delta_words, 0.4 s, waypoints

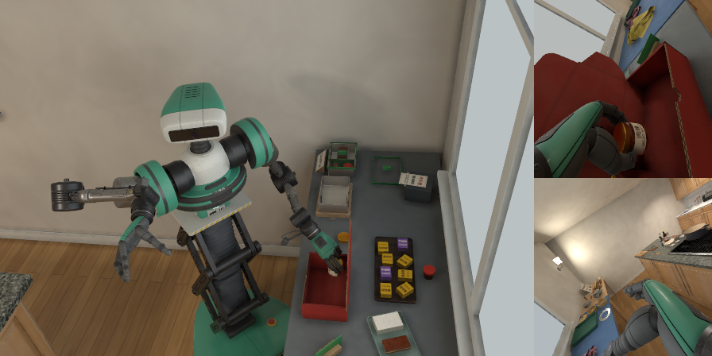R -401 979 878, 56 31 -77, -80 -4 -60, 96, tips 15 -12 123, 21 106 124, 4 106 125, -13 107 122, -28 104 102. L 108 1512 1284, 46 89 0, -36 18 91, 49, tips 15 -14 124, 24 -79 125, 6 -79 125, -10 -42 56, -22 -42 51. Base. Camera 1607, -6 64 77, 100 10 0

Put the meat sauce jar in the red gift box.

R right 0 L right 4 down 35 tipaway 0 close 15t501483497i499509499m500508498r500500500l501501501 B500500500
